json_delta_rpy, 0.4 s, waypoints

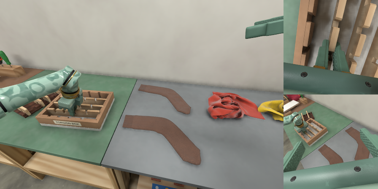R 459 -274 977, 67 66 -35, 69 -72 -2, 110. L 607 313 591, 6 27 -96, 99 -15 2, 10. Base. Head -3 38. Camera 173 -6 1026, 79 -4 -61, -5 -100 0

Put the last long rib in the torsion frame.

{"right": {"position": {"x": 4.5, "y": 1.4, "z": -1.2}, "rotation": {"roll": -0.1, "pitch": 0.2, "yaw": 0.0}}, "left": {"position": {"x": 0.2, "y": -0.1, "z": -25.2}, "rotation": {"roll": -0.6, "pitch": 0.9, "yaw": -0.2}, "grip": 0.00}, "base": {"forward": -0.1, "left": -0.2, "turn_left": 0.0}}
